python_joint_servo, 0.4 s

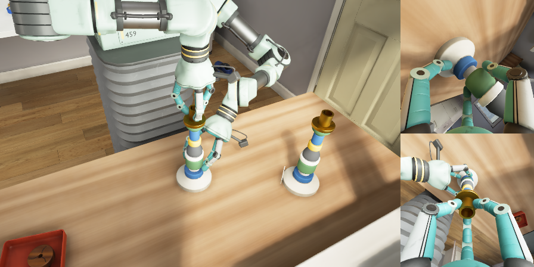R joints 109 13 -99 93 -103 101 -59, 474 -2 267, 0 1 -100, 28 -96 0, 24, tips 0 -20 146, 17 10 146, -18 10 146. L joints 45 39 -66 114 -137 57 41, 468 18 63, 28 -69 -67, 93 1 38, 65, tips 0 40 146, 35 -20 147, -35 -20 147. Torso joints 366. Camera 991 -264 724, -65 35 -68, 46 89 2
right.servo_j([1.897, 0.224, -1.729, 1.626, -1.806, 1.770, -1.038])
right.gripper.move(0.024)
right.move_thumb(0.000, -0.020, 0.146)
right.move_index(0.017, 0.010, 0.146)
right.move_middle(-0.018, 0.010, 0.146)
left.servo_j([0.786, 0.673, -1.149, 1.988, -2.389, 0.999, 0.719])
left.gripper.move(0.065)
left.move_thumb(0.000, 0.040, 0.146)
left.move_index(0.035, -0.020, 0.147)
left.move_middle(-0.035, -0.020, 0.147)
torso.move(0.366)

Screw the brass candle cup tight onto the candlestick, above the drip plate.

right.servo_j([1.846, 0.226, -1.657, 1.617, -1.894, 1.858, -0.004])
right.gripper.move(0.009)
right.move_thumb(0.000, -0.012, 0.143)
right.move_index(0.007, 0.002, 0.141)
right.move_middle(-0.006, 0.002, 0.140)
left.servo_j([0.772, 0.670, -1.151, 1.972, -2.382, 0.983, 0.710])
left.gripper.move(0.086)
left.move_thumb(0.000, 0.040, 0.147)
left.move_index(0.063, -0.034, 0.146)
left.move_middle(-0.035, -0.021, 0.147)
